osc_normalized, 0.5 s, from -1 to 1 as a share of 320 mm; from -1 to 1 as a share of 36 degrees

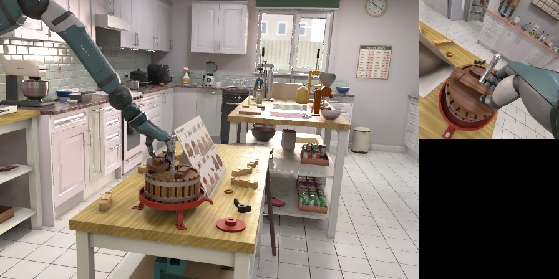R 306 -603 200, 25 3 -97, 1 -100 -3, 18, tips 14 30 124, 21 63 125, 4 64 125. Base. Camera -869 -980 531, 96 17 -21, 18 -98 4

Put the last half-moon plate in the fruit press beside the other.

[0.000, -0.018, -0.012, 0.005, -0.014, -0.012, 0.93, 0.000, 0.000, 0.000, 0.000, 0.000, 0.000, 0.000, 0.000, 0.000, 0.000, 0.000, 0.000]
